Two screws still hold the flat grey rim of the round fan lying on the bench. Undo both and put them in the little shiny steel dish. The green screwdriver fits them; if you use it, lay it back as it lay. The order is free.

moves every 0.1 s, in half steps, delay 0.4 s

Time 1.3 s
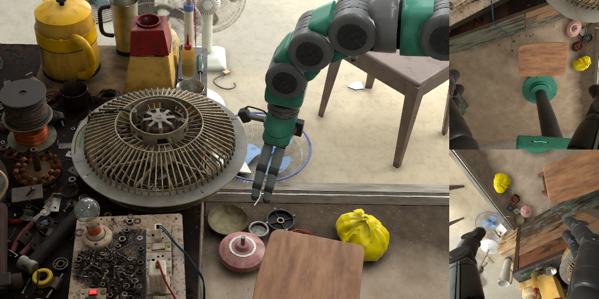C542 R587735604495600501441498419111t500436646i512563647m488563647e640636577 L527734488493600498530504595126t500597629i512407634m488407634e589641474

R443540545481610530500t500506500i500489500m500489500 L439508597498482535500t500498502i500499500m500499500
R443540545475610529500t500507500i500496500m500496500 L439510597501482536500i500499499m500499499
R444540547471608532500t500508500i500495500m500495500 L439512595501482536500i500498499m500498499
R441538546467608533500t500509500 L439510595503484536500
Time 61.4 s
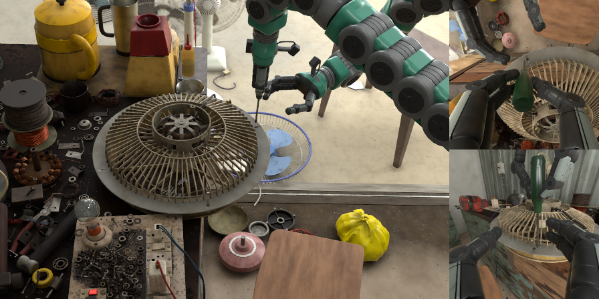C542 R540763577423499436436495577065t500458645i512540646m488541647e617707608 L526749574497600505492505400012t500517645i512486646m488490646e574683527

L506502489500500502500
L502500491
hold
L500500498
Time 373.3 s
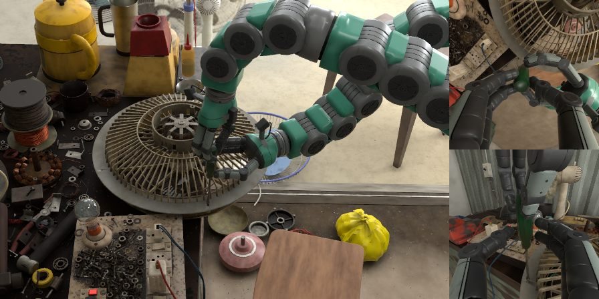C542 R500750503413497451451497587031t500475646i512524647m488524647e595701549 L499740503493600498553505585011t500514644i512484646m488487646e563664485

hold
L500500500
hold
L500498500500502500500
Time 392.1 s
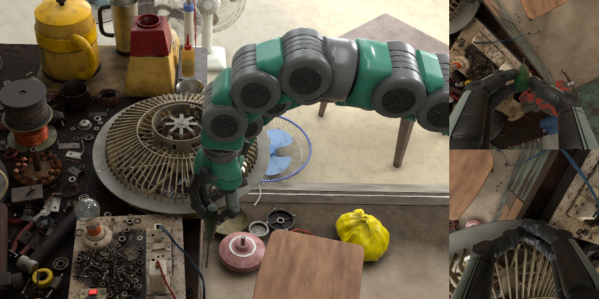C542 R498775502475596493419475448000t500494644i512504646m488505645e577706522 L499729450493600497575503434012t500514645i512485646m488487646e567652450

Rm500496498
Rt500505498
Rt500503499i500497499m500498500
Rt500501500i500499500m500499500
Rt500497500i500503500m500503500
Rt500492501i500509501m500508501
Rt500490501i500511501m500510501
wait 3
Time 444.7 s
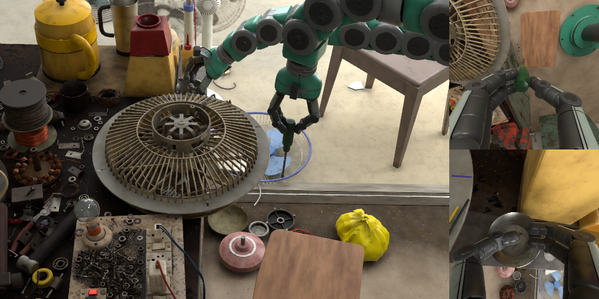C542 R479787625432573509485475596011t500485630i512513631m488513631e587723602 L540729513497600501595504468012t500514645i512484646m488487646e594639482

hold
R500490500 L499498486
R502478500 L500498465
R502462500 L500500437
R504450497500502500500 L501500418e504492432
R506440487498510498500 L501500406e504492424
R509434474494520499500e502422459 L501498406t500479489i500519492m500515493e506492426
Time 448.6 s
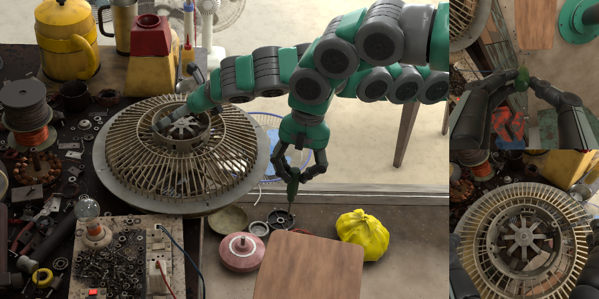C542 R480751552448572546566500575126t500400628i512599631m488599631e578708530 L539729476496600501595504468012t500514645i512484646m488487646e597636454

R498530500t500511510i500487508m500487508
R498540498t500511508i500496503m500496503
R498542498t500506504i500495503m500495503
R498538500t500502502i500499501m500499501
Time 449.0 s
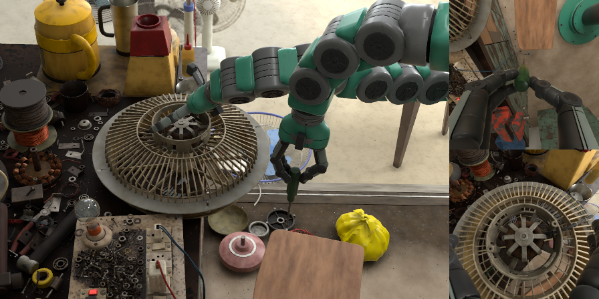C542 R480753552448572546566500575126t500404631i512593634m488593635e578709530 L539729476496600501595504468012t500514645i512484646m488487646e597636454

R500528500t500506503i500494503m500494503
R500520500t500501501i500498502m500498502
Rt500506503i500496502m500496502
R500504500t500498500i500501500m500501500
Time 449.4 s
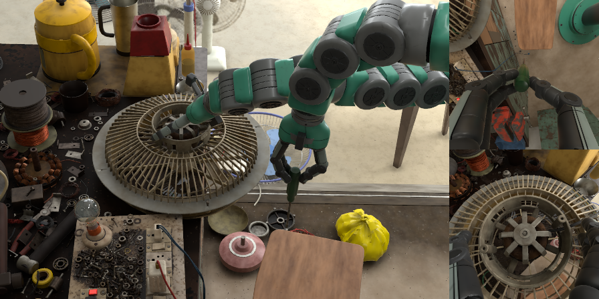C542 R479761552448572546566500575126t500414639i512586639m488586639e578714531 L539729476496600501595504468012t500514645i512484646m488487646e597636454

Rt500500501i500499501m500499501e502492502
Rt500499499i500497502m500497502
Ri500495503m500495503
Ri500495503m500500499
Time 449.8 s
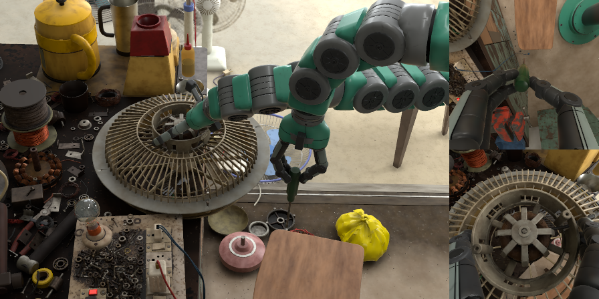C542 R479763551448572546566500575126t500417641i512583641m488583641e578716531 L539729476496600501595504468012t500514645i512484646m488487646e597636454

Ri500496503m500501500
Rt500501501i500499501m500498501
Rt500513506i500490504m500488505
R500500500t500525509i500480506m500479508
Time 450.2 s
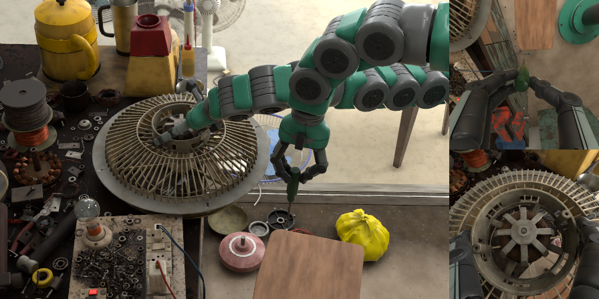C542 R479763552448572546566500575126t500416640i512580643m488582642e578715531 L539729476496600501595504468012t500514645i512484646m488487646e597636454

Rt500529509i500475507m500476508
Ri500475507m500479507
Rt500529508i500475507m500479507
Rm500480506
hold
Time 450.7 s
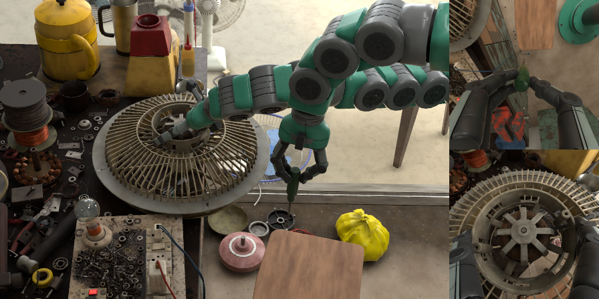C542 R479763551448572546566500575126t500421642i512578644m488577644e578715531 L539729476496600501595504468012t500514645i512484646m488487646e597636454

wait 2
R498498500
R500496500
R500494500
R500492500i500474507m500482506
R500492498500494502500
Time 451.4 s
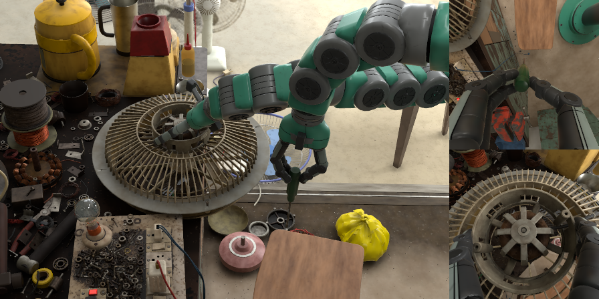C542 R479763551448572545566500575126t500421642i512578644m488576644e578715531 L539729476496600501595504468012t500514645i512484646m488487646e597636454

R500492500500488502500
R500492500500480500500
R502492500502472500500
R505494503502468500500
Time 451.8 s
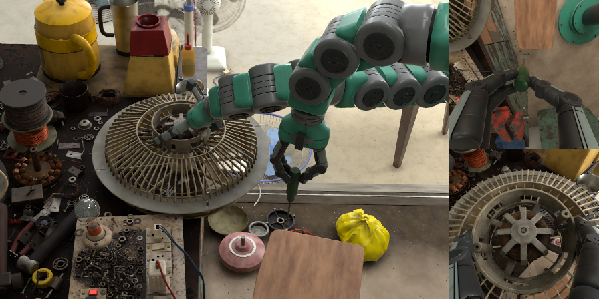C542 R479763551447572545565500576126t500421642i512578644m488576644e578714532 L539729476497600501595503468012t500514645i512484646m488487646e597636454

R505496505502466498500 L500500500
R505496505500466498500
R505498505500466498500i500474507m500486504
R505496505502466498500
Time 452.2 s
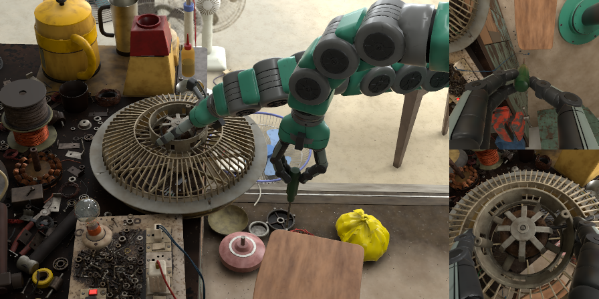C542 R479762551440571536552501585126t500422643i512576645m488573645e582707539 L539729476497600501595503468012t500514645i512484646m488487646e597636454

R503498506502464498500
R503498504500462500500
R501498504500462500500i500472507
R500498502500464500500
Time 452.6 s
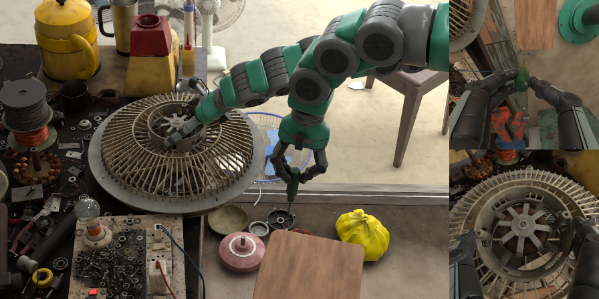C542 R479762551434572524534500594126t500424644i512576645m488573646e586700546 L539729476497600501595503468012t500514645i512484646m488487646e596636454

R500498502500464500500
R500500502500462500500
R500500500500462500500
R500500502500462500500t500524506i500470507m500484505
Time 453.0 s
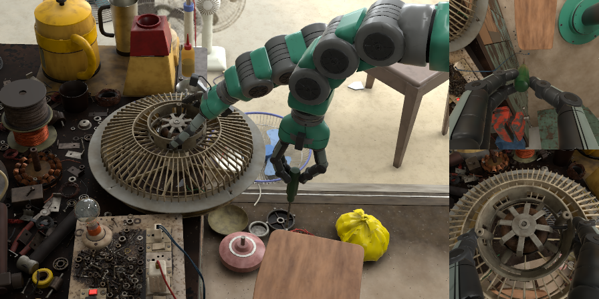C542 R479762552431572509514500599126t500425644i512577645m488574645e589698554 L539729476497600501595503468012t500514645i512484646m488487646e596636454

R500498502500462500500
R498498502500462500500
R498498502498462502500
R498498502498462502500
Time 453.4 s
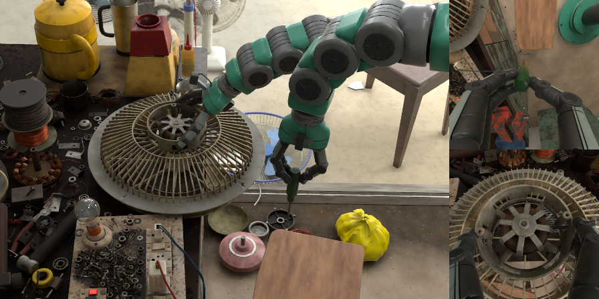C542 R479762552431572495493500600126t500425644i512577645m488574645e590704565 L539729476496600501595504468012t500514645i512484646m488487646e597636454

R499498504498462500500
R500500502498464500500e475552529
R500500502500464500500t500523506i500469508m500485505e477528527
R500500502500464500500e472514526
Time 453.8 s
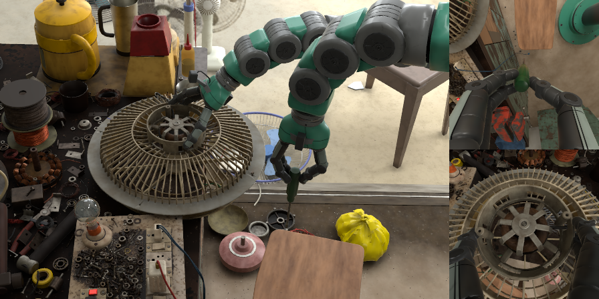C542 R479762552434572480471500596126t500425644i512576645m488574646e588717575 L539729476496600501595504468012t500514645i512484646m488486646e597636454

R500500498498464500500e469514520
R499500494498468502500t500520505i500465508e472512513
R500500492500472502500e477512506
R504500489t500518504i500462508m500482505e484512501
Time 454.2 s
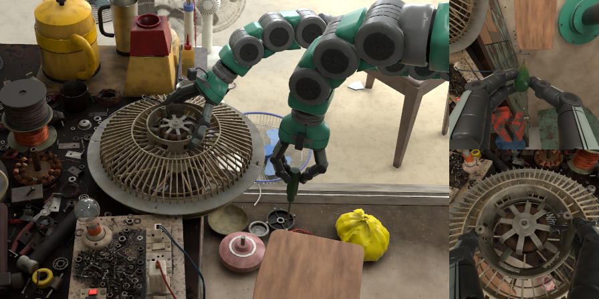C542 R479762553440572465450500586126t500428645i512578644m488575645e584722581 L539729476496600501595504468012t500514645i512484646m488486646e597636454

R506500487500484500500
Ri500460508
L500500502
R503500485500490500500
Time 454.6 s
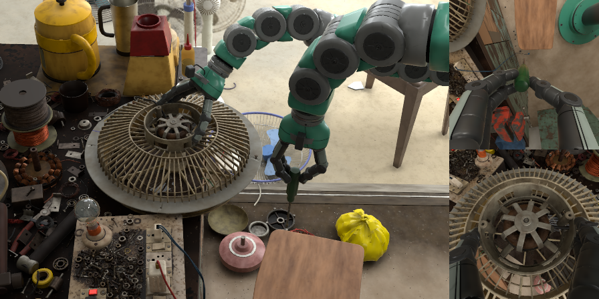C542 R479762554443572460442500582126t500428646i512579644m488576645e581723583 L539729476496600501595504468012t500514645i512484646m488486646e597636454

R502502491500494500500e500488500
R502504498500498500500t500512503i500469508m500486504e505478503 L500498498
R502506500500498500500t500505502i500491504m500496502
Rt500501501i500502499m500502500
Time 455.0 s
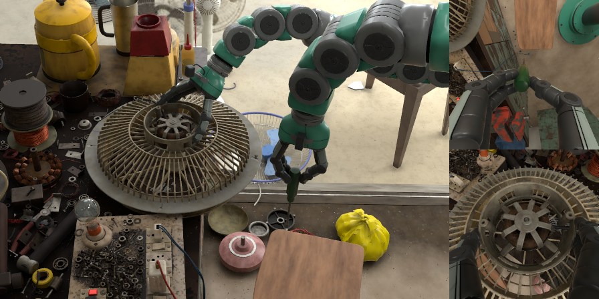C542 R479762554444572459441500581126t500429646i512579644m488576645e580723583 L539729476496600501595503468012t500514645i512484646m488486646e597636454

R503504495t500501501i500503499m500503500
Rt500500501i500502499m500502500
Rt500499500i500502499m500502499 L500500500
Rt500493497i500505496m500505496
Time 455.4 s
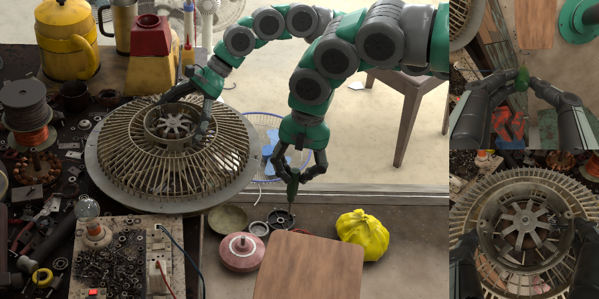C542 R479762554443572460442500582126t500426645i512580643m488576645e581719583 L539729476496600501595504468012t500514645i512484646m488486646e597636454

R500502500t500487492i500511491m500509494
Rt500488492m500508494 L500500500
Rt500492495i500505496
Ri500499501m500502499
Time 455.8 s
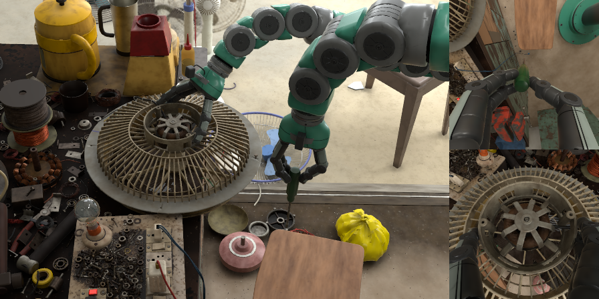C542 R479762554444572459441500581126t500424645i512584641m488580644e581720583 L539729476496600501595504468012t500514645i512484646m488486646e597636454

Ri500496503
Ri500495504
R500494500m500499500
R500486500
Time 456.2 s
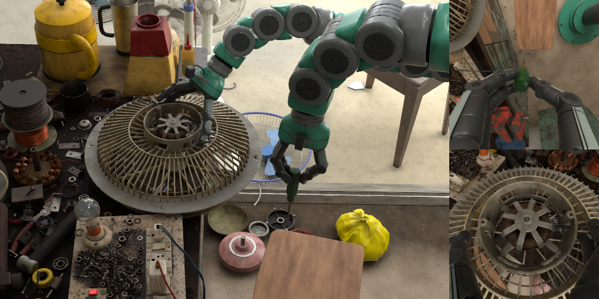C542 R479762554444572459441500581126t500412637i512592635m488587638e581720583 L539729476496600501595504468012t500514645i512484646m488486646e596636454

R500472502
R503462504 Lt500482492i500517493
R510450508
R514446510
